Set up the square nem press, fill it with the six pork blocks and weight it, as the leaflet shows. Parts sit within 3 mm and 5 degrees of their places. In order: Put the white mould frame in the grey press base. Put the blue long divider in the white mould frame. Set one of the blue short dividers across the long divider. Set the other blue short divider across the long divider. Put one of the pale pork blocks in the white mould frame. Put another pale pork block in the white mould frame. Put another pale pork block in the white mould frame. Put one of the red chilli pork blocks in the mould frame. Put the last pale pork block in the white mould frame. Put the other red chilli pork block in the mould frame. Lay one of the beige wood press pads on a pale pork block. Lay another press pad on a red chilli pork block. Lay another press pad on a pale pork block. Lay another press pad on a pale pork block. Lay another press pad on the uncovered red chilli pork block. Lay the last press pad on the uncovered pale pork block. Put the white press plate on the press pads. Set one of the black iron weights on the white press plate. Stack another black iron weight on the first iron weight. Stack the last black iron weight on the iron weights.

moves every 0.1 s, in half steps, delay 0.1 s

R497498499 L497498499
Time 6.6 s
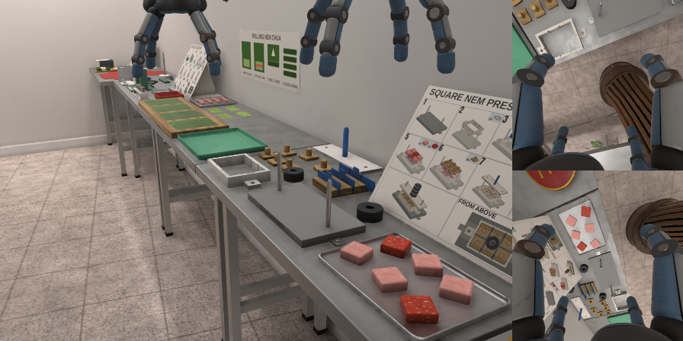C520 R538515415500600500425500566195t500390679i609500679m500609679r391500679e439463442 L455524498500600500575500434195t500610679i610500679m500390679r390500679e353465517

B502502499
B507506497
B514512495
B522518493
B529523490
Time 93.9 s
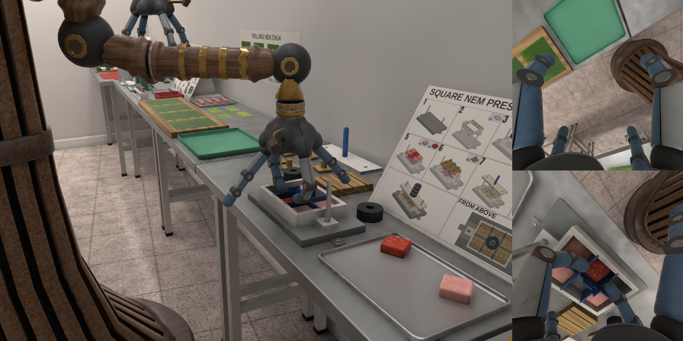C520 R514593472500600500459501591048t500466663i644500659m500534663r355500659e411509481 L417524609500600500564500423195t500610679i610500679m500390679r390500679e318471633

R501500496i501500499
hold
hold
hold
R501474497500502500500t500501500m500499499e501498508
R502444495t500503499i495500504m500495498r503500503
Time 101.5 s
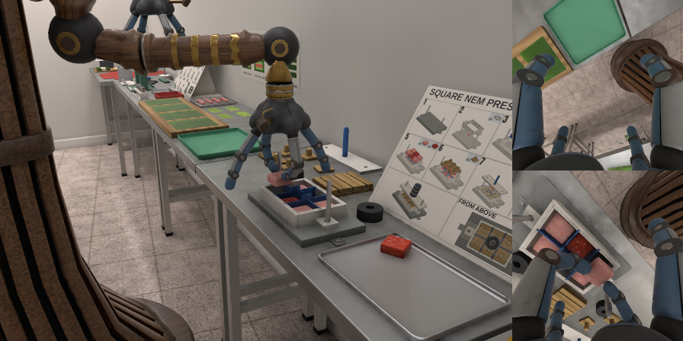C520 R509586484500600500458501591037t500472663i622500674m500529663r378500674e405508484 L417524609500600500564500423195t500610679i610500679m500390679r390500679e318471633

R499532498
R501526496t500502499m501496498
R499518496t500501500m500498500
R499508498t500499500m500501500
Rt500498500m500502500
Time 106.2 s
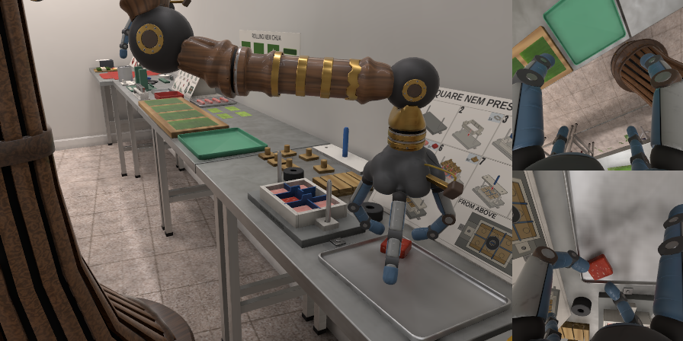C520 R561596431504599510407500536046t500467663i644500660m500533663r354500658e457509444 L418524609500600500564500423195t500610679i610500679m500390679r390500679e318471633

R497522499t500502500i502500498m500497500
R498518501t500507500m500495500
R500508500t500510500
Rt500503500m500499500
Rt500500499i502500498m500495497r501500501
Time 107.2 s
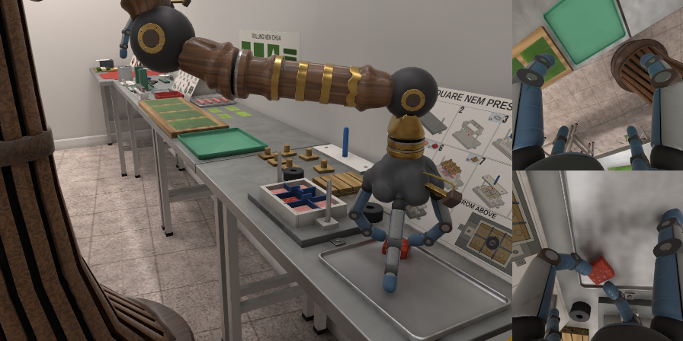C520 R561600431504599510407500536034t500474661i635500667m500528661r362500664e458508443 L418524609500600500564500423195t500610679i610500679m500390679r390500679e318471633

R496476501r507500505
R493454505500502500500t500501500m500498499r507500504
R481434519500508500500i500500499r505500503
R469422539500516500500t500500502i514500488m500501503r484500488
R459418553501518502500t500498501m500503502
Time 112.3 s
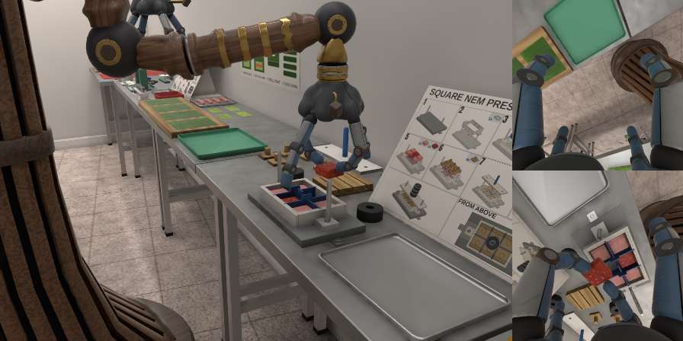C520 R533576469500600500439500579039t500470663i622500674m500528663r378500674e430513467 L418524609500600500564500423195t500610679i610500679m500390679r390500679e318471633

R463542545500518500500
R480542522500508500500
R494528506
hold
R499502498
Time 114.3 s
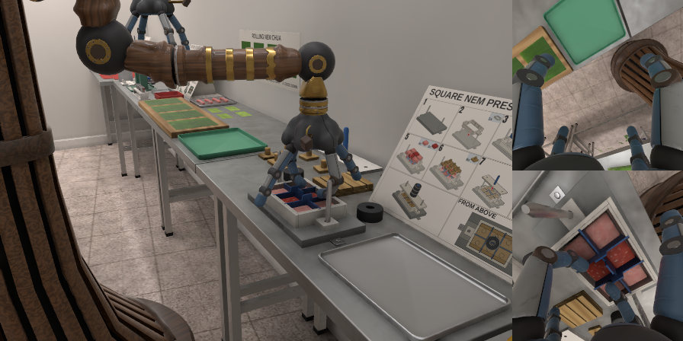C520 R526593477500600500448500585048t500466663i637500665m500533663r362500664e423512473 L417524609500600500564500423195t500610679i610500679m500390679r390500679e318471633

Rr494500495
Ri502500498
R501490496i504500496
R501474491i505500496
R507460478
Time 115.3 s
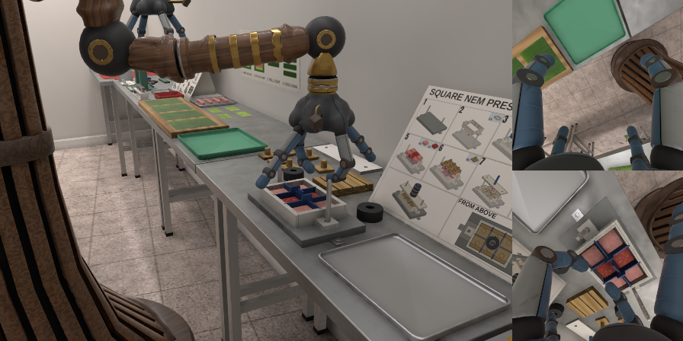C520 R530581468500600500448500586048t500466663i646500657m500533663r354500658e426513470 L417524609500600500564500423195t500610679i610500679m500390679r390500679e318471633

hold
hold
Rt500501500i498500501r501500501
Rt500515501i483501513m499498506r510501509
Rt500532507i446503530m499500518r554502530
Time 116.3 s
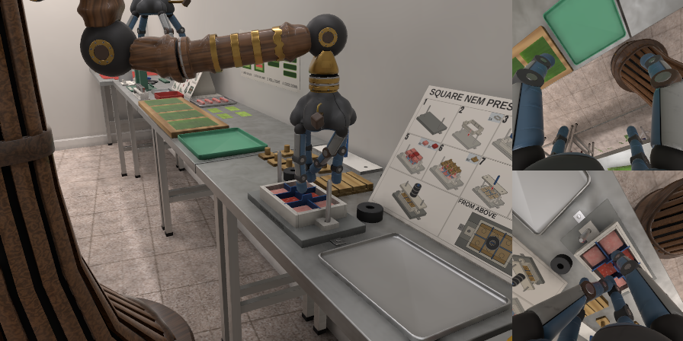C520 R530580468500600500448500586000t500527661i540505691m499535689r461504691e426513470 L418524609500600500564500423195t500610679i610500679m500390679r390500679e318471633

Rt500498501i492499495m500493495r507499495
Rt500488509i492497480m500491480r505498481
Rt500482513i498496457m501496458r501497457
Rt500477516i506496449m501502449r494497448
Ri512498463m501502461r488498465
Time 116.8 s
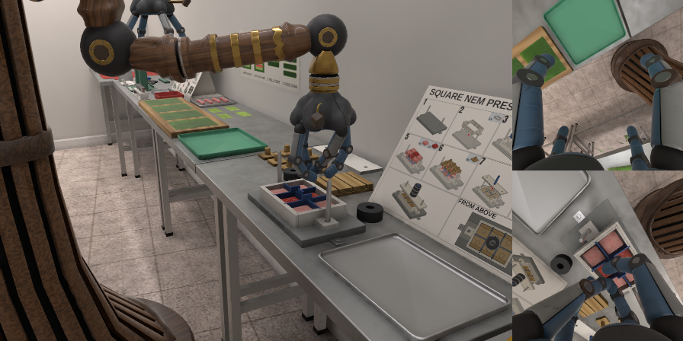C520 R530580468500600500448500586000t500520666i523502660m499534669r479501661e426513470 L418524609500600500564500423195t500610679i610500679m500390679r390500679e318471633

Rt500489506m500500476
Rt500495502i505500495m500505494r494500497
Ri502500498m500504496r496500496
R498502501r498500496
R493512511500506500500m500502499
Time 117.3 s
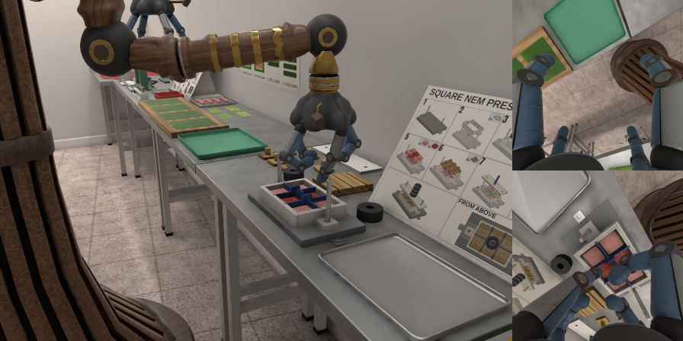C520 R530580468500600500448500586013t500500678i534500632m500533632r466500634e426513470 L418524609500600500564500423195t500610679i610500679m500390679r390500679e318471633

R485524524502512499500e489498517
R479534535502516499500e483496523
R479538535500516500500e482496521
R485536524500510500500
R493530509
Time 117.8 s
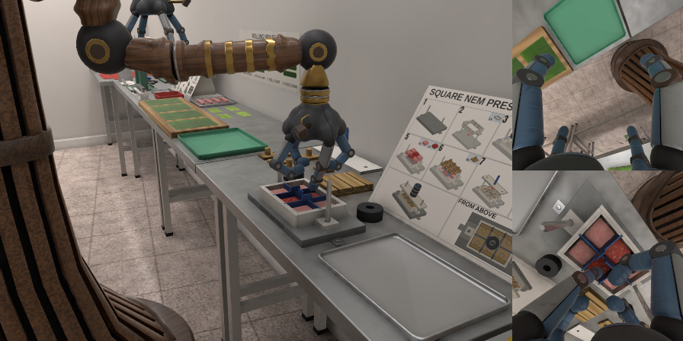C520 R526588476500600500459500591015t500500678i534500632m500534632r466500632e423512474 L417524609500600500564500423195t500610679i610500679m500390679r390500679e318471633

R498520501
R499512498
R502504499
R503502501
R503502501t500498501
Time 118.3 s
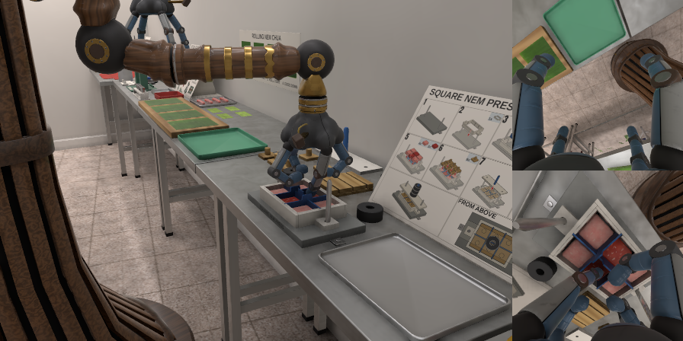C520 R526592477500600500459500591013t500501678i534500632m500534632r466500632e422512474 L417524609500600500564500423195t500610679i610500679m500390679r390500679e318471633

R503502501t500498502
R503502501
R500500500t500497502
R500488500t500499500
R501476502t500500499
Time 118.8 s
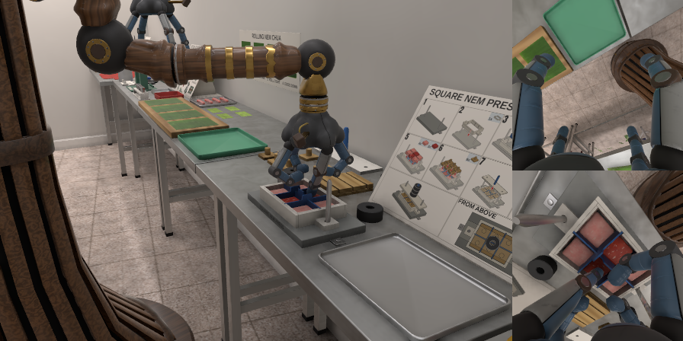C520 R526592477500600500459500591014t500501679i534500632m500534632r466500632e423512474 L417524609500600500564500423195t500610679i610500679m500390679r390500679e318471633

R504476511t500499500
R504486518
R504492511
R501498502500502500500
hold
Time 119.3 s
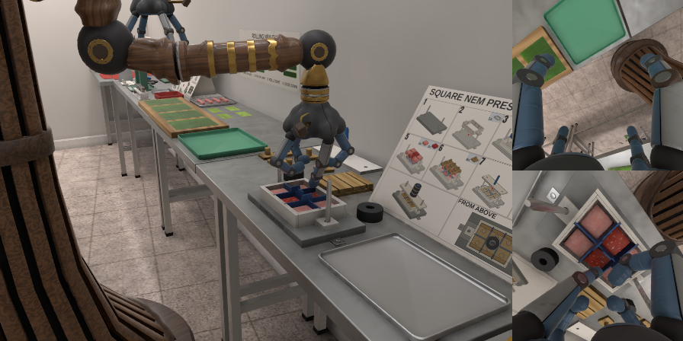C520 R528587480500600500459500591015t500500679i534500632m500534632r466500632e424512473 L417524609500600500564500423195t500610679i610500679m500390679r390500679e318471633

hold
hold
R499496496
R490484491
R479474484
R460478472
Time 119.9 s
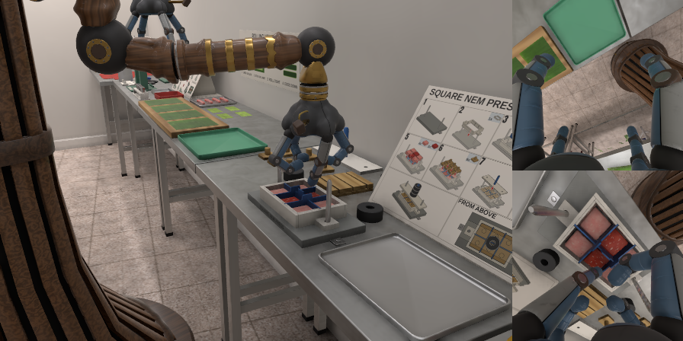C520 R526585479500600500460500592015t500500679i534500632m500534632r466500632e423512474 L418524609500600500564500423195t500610679i610500679m500390679r390500679e318471633

R446490462e452488538
R447514464e455488535
R460534472e469492522
R479540482e488496508
R493534492
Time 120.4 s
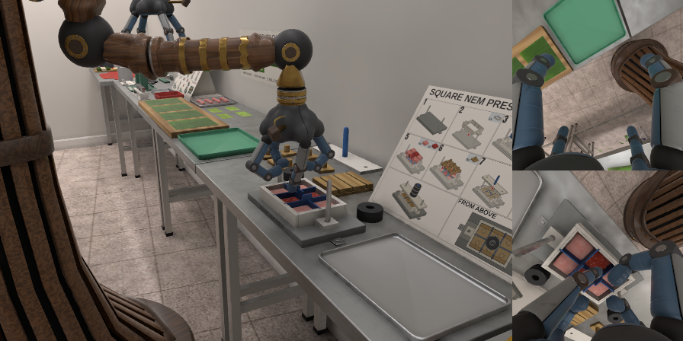C520 R514588472500600501460500592015t500500679i534500632m500534632r466500632e411510482 L417524609500600500564500423195t500610679i610500679m500390679r390500679e318471633

R501522496
R501512497
R500506500
hold
R499504503
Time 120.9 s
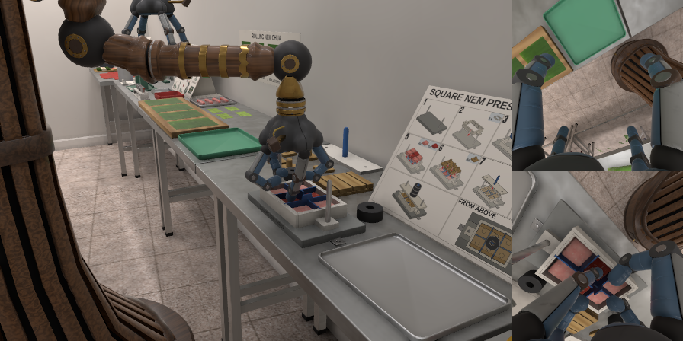C520 R514592471500600500460500592014t500501678i534500632m500534632r466500632e411509482 L417524609500600500564500423195t500610679i610500679m500390679r390500679e318471633

hold
R499504503
R499502503
R501490502t500498501
R501476502
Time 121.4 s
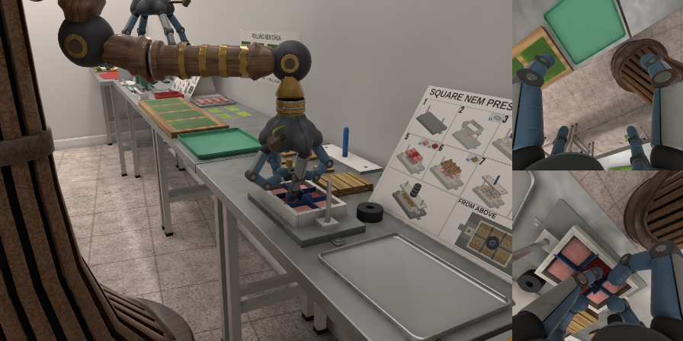C520 R514592472500600500460500592014t500500678i534500632m500534632r466500632e411509482 L417524609500600500564500423195t500610679i610500679m500390679r390500679e318471633

R503476509
R506484517t500501500
R507492513
hold
hold
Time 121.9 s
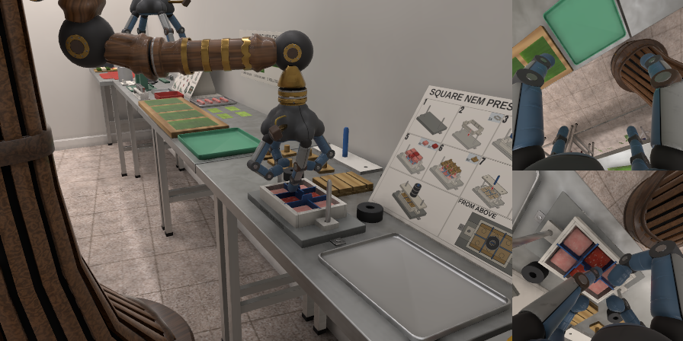C520 R515587475500600500460500592015t500500679i534500632m500534632r466500632e412510481 L417524609500600500564500423195t500610679i610500679m500390679r390500679e318471633

hold
hold
hold
R499500496
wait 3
R491492505
R481484513500502500500e483494519
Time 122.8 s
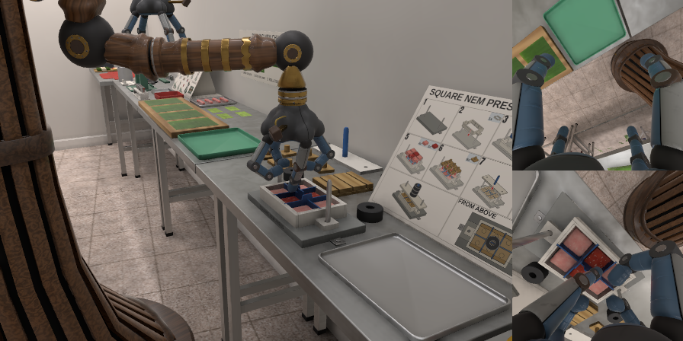C520 R515587475500600500460500592015t500500679i534500632m500534632r466500632e412510481 L417524609500600500564500423195t500610679i610500679m500390679r390500679e318471633

R471482521500504500500e473490526
R464486525500504500500
R468488524
R478488516500502500500
R489492506
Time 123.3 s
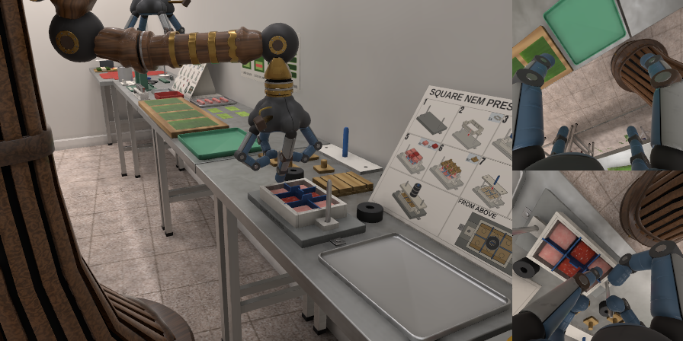C520 R508583481500600500462500592015t500500679i534500632m500534632r466500632e404507487 L417524609500600500564500423195t500610679i610500679m500390679r390500679e318471633

hold
hold
hold
Rt500499500i500500501m500500501r500500501
R499500498t500484506i504500513m500504513r496500513
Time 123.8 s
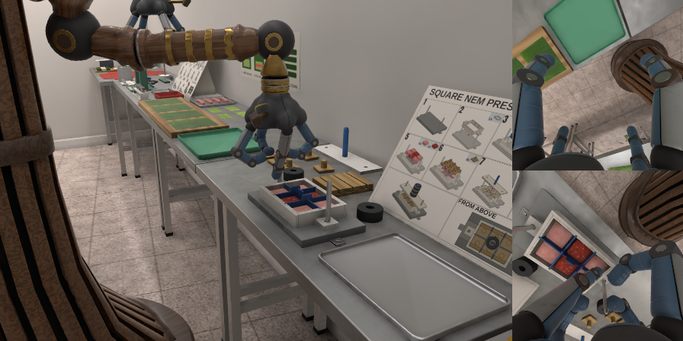C520 R507583482500600500463500593015t500500679i534500632m500534632r466500632e403506487 L418524609500600500564500423195t500610679i610500679m500390679r390500679e318471633

Rt500448512i524500537m500524537r476500537
Rt500420508i556500545m500555545r444500545
Rt500412495i569500532m500569532r431500532
Rt500441490
Rt500468490
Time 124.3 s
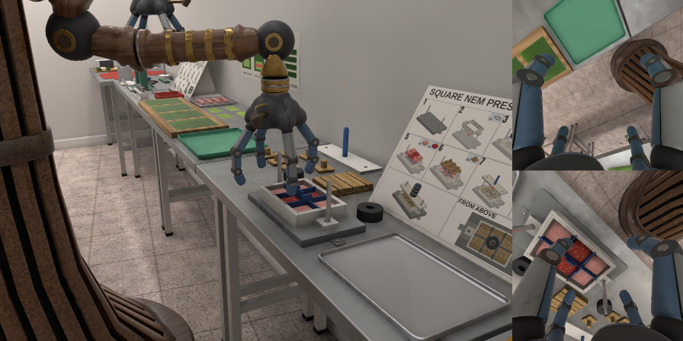C520 R507583482500600500463500593163t500411686i594500681m500594681r406500680e403506487 L417524609500600500564500423195t500610679i610500679m500390679r390500679e318471633

Rt500488495i509500499m500509499r491500499
hold
hold
hold
hold
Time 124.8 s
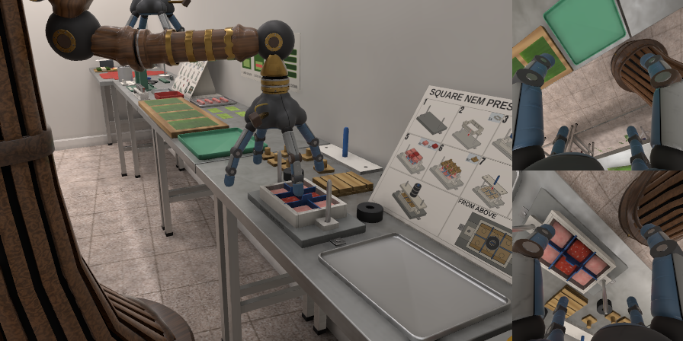C520 R507583482500600500463500593195t500390679i610500679m500610679r390500679e403506487 L417524609500600500564500423195t500610679i610500679m500390679r390500679e318471633

Re503504490
Re503506478
Re503506471
Re503506471
Re503506473
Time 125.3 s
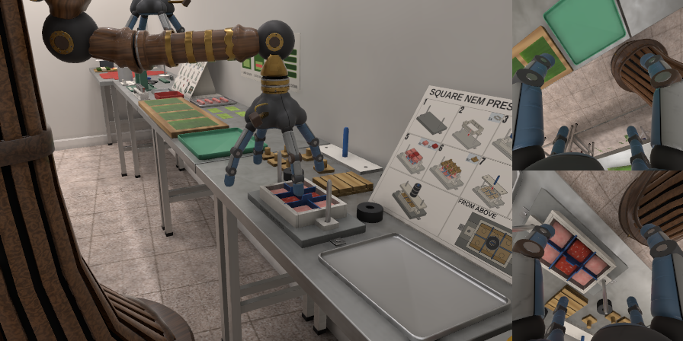C520 R507583482500600500463500593195t500390679i610500679m500610679r390500679e403507484 L417524609500600500564500423195t500610679i610500679m500390679r390500679e318471633

Re503506473
Re503506473
Re504506475
R501500502t500506500i495500500m500494500r505500500e506506476
R503500508t500511500i489500500m500489500r511500500e508504480
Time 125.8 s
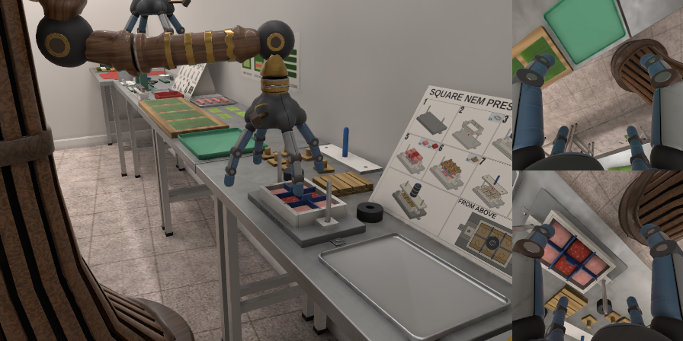C520 R507583482500600500463500593195t500391679i610500679m500610679r390500679e403509477 L417524609500600500564500423195t500610679i610500679m500390679r390500679e318471633

R503500516t500512500i489500500m500489500r511500500e510504486
R505498526t500509500i490500499m500490499r510500499
R506498534500502500500t500506500i490500499m500490499r510500499
R506498540t500505500i490500500m500490500r511500500
R507500542t500505500i489500500m500489500r512500500
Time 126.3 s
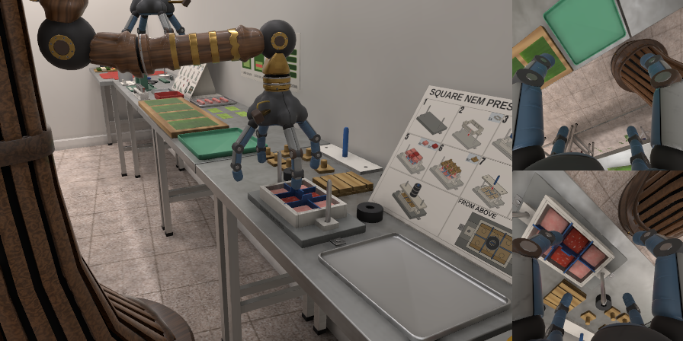C520 R508582489500600499464501593167t500406679i593500679m500592679r407500679e405510473 L417524609500600500564500423195t500610679i610500679m500390679r390500679e318471633

R507500544503502501500t500506500i488500500m500488500r512500500
R508498546t500507500i489500500m500489500r512500500
R510498545t500508500i489500500m500488500r512500500
R508500546500502500500t500508500i488500500m500488500r512500500
R508500546t500508500i488500500m500488500r512500500
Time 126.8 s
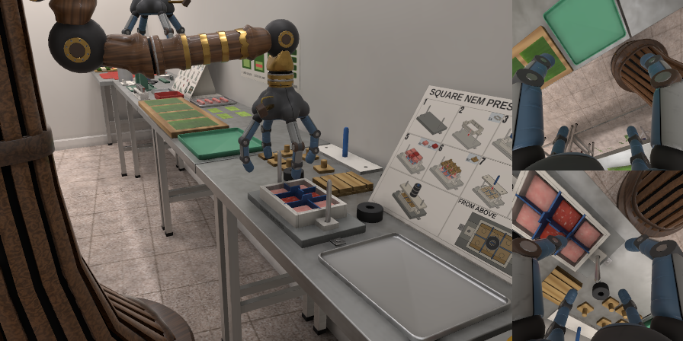C520 R511582502500600500465500594140t500416679i577500679m500576679r425500679e411511472 L417524609500600500564500423195t500610679i610500679m500390679r390500679e318471633

R508502546t500509500i488500500m500488500r512500500
R508502546502502499500t500509500i488500500m500488500r512500500
R508502546t500509500i488500500m500488500r512500500
R508502546t500511500i488500500m500488500r512500500
R508504546t500512500i488500500m500488500r512500500
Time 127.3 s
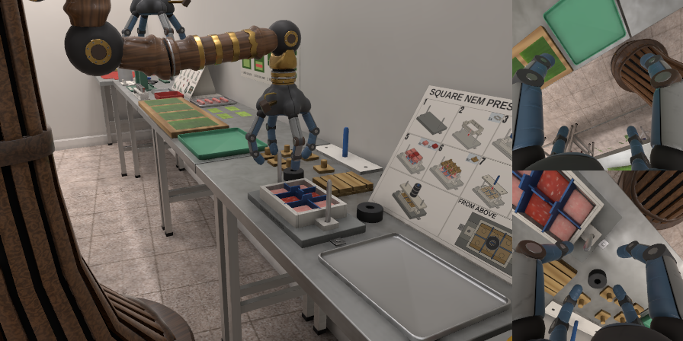C520 R513583516500600499466501594109t500430679i559500679m500558679r442500679e419512470 L417524609500600500564500423195t500610679i610500679m500390679r390500679e318471633

R508502546502502499500t500512500i487500500m500488500r512500500
R507504544t500512500i487500500m500488500r512500500
R508504546t500513500i487500500m500487500r512500500
R510506545502502499500t500513500i487500500m500487500r512500500
R508506546t500513500i487500500m500487500r513500500
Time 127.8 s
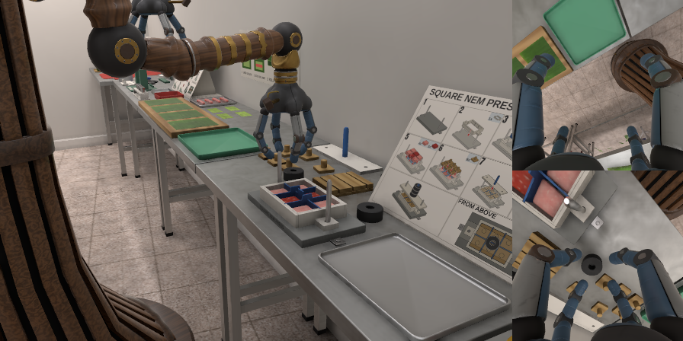C520 R516584529500600499468501595072t500449679i540500679m500541679r460500679e430513467 L417524609500600500564500423195t500610679i610500679m500390679r390500679e318471633

R507506544t500513500i487500500m500487500r513500500
R507506544503502501500t500513500i492500500m500492500r511500500
R507506544t500513499i493500499m500493499r506500499e566492494
R507506544t500513499r504500499
R509506537t500503499i493500498m500493498r506500498
